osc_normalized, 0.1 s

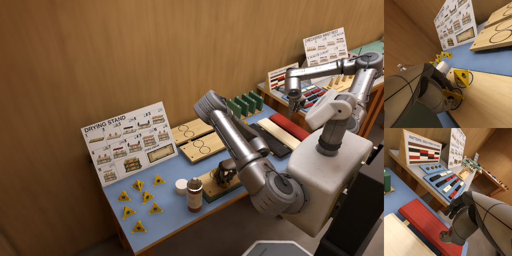R 421 -536 153, 0 0 -100, -2 -100 0, 40, tips 14 23 134, 26 79 135, 7 79 135, -11 44 71. L 418 44 50, 3 20 -98, -65 -74 -17, 21, tips 15 -32 134, 26 -68 136, 6 -70 135, -10 -45 65. Base. Camera -141 785 1085, 57 -54 -62, -69 -72 -1

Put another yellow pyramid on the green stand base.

[-0.002, 0.005, -0.002, 0.000, 0.000, 0.000, 0.18, -0.001, -0.008, 0.000, 0.000, 0.012, 0.000, 0.000, 0.016, 0.000, 0.000, 0.000, 0.000, 0.000, 0.000, 0.000, 0.000, 0.000, 0.000, 0.87, 0.000, 0.006, 0.000, 0.000, 0.000, 0.000, 0.000, 0.000, 0.000, 0.000, 0.000, 0.000, 0.000, 0.000, 0.000]
